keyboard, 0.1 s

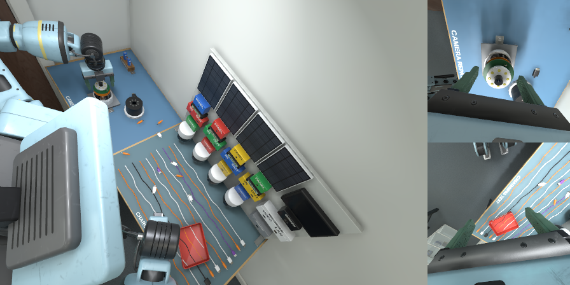R 45 690 14, 0 100 0, -2 0 100, 110. L -257 827 647, 0 100 1, 88 -1 47, 84. Base. Camera 940, 28 84 45, 95 -32 0

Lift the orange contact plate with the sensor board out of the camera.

L> f6
